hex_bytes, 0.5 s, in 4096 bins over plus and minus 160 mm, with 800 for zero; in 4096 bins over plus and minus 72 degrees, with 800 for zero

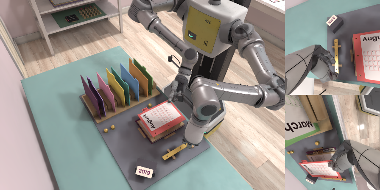R 135 784 661, -41 14 -90, 0 99 15, 0, tips 18 45 133, 18 56 135, 7 48 68, -11 47 60. L 203 759 471, 24 83 50, 34 -56 76, 32, tips 15 -27 134, 25 -75 135, 7 -75 135, -11 -44 71. Base. Camera 853, 0 75 67, 100 -1 0

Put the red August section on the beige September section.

8018318157E18017E7FFF800800800800800800800800800800800800800800800800800800B01800800800800800800800800800800800800800800800
